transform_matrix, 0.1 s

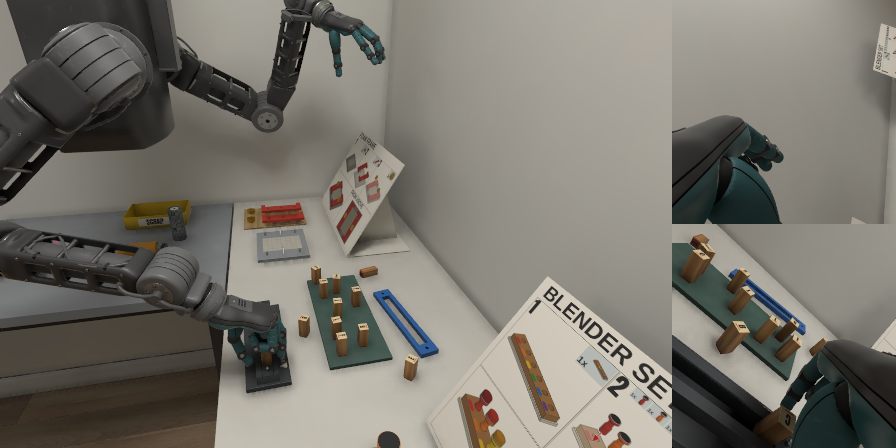R 251 -404 49, 13 -12 -98, 99 2 13, 25, tips 15 19 124, 16 76 125, 6 43 69, -10 41 62. L 529 55 498, 33 -10 -94, -60 74 -29, 96, tips 15 12 123, 21 -106 124, 4 -106 125, -13 -107 122. Base. Camera 271 -927 562, 19 88 -44, 98 -21 1
right matrix: 0.000 0.992 0.130 0.251 0.993 0.016 -0.120 -0.404 -0.121 0.129 -0.984 0.049; gripper: 0.025; thumb: 0.015 0.019 0.124; index: 0.016 0.076 0.125; middle: 0.006 0.043 0.069; ring: -0.010 0.041 0.062
left matrix: -0.729 -0.599 0.330 0.529 -0.659 0.745 -0.104 0.055 -0.184 -0.294 -0.938 0.498; gripper: 0.096; thumb: 0.015 0.012 0.123; index: 0.021 -0.106 0.124; middle: 0.004 -0.106 0.125; ring: -0.013 -0.107 0.122
base: 0.000 0.000 0.000

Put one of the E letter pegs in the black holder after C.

right matrix: -0.002 0.992 0.128 0.251 0.993 0.018 -0.120 -0.404 -0.121 0.127 -0.984 0.058; gripper: 0.026; thumb: 0.016 0.018 0.124; middle: 0.006 0.043 0.073; ring: -0.010 0.041 0.066
left matrix: -0.729 -0.599 0.330 0.529 -0.659 0.745 -0.104 0.055 -0.184 -0.294 -0.938 0.497
